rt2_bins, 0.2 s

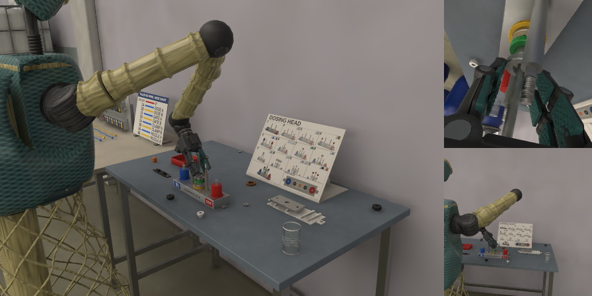R 508 -315 117, -4 -62 -78, 100 -6 -1, 43. Base. Camera -377 -1515 668, 61 73 -30, 76 -65 -4

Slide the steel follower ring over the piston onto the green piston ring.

0 127 129 123 128 128 128 166 128 128 128
